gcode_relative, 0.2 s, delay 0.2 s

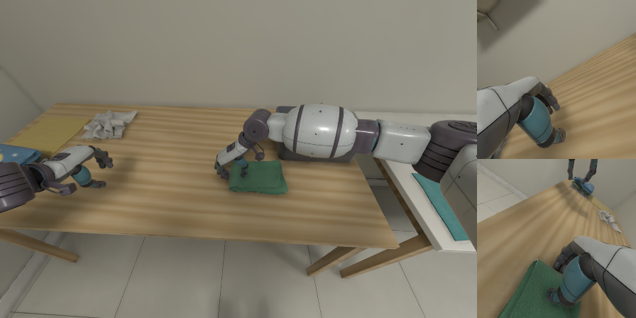R 646 17 807, 0 -15 -99, 7 99 -15, 48, tips 21 24 153, 30 92 155, 6 92 154. L 561 437 927, 26 0 -97, -96 -9 -26, 44, tips 21 -26 153, 30 -90 155, 6 -91 154. Base. Head 0 49. Camera 212 0 1395, 66 0 -75, 0 -100 0

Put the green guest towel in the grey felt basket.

T1 G91 G1 X-0.1 Y-2.0 Z-0.8 A-0.6 B0.0 C0.0 S40.2
T1 M100 (thumb) -0.2 5.9 0.0
T1 M100 (index) 0.0 -5.1 0.0
T1 M100 (middle) 0.0 -4.1 0.0
T2 G91 G1 X0.0 Y0.0 Z0.0 A0.0 B0.0 C0.0 S44.4
